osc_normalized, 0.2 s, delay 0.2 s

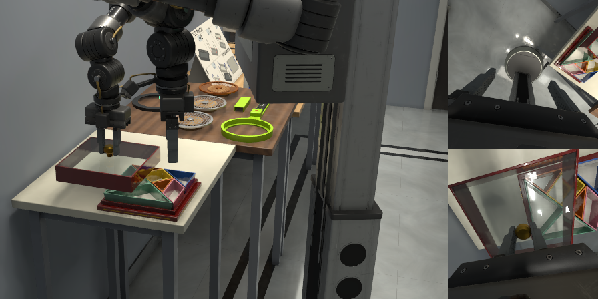R 446 -283 125, 0 -1 -100, -94 35 -1, 29. L 291 77 284, 0 0 -100, 0 -100 0, 110. Camera 327 1362 821, -10 -91 -39, -99 10 2

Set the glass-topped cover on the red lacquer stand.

[-0.217, 0.088, -0.020, 0.000, 0.000, 0.000, 1.00, 0.000, 0.000, 0.000, 0.000, 0.000, 0.000, -1.00]
